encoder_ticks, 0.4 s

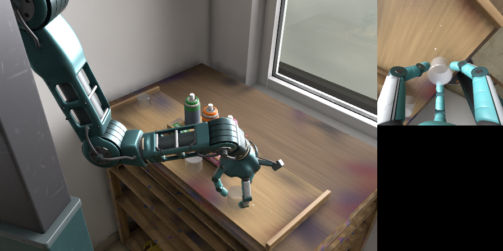R joints 77 8 98 30 -80 130, 217 -369 52, 0 -1 -100, -90 44 0, 48, tips 0 -32 152, 28 16 152, -28 16 152. Torso joints 754. Base. Camera -454 -481 769, 76 27 -59, 32 -95 -2
2929,2141,3159,2394,1143,3530,48,0,-32,152,28,16,152,-28,16,152,754,0,0,2048

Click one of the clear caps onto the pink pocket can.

2879,2113,3347,2384,1100,3597,32,0,-26,151,20,12,150,-22,13,151,754,0,0,2048
